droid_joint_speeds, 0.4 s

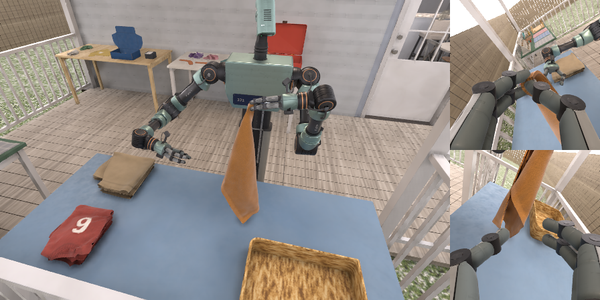R joints 6 46 90 122 -84 -22, 471 -266 1089, 12 97 -23, 88 0 48, 42, tips 0 -29 144, 12 30 146, -12 30 146. L joints 44 3 115 85 -96 33, 480 19 1381, 9 -98 -17, -82 2 -57, 0, tips 0 7 144, 12 -1 146, -12 -3 147. Torso joints 797. Base. Camera 1268 73 1761, -79 -16 -59, -20 98 1

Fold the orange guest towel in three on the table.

[0.11, -0.40, -0.30, -0.41, -0.30, -0.10, 0.65, 0.000, -0.010, 0.003, 0.000, 0.003, 0.003, 0.000, 0.003, 0.003, 0.00, 0.00, 0.01, 0.00, 0.00, 0.00, 1.00, 0.000, 0.000, 0.000, 0.000, 0.000, 0.000, 0.000, 0.000, 0.000, 0.000, 0.000, 0.000, 0.000]
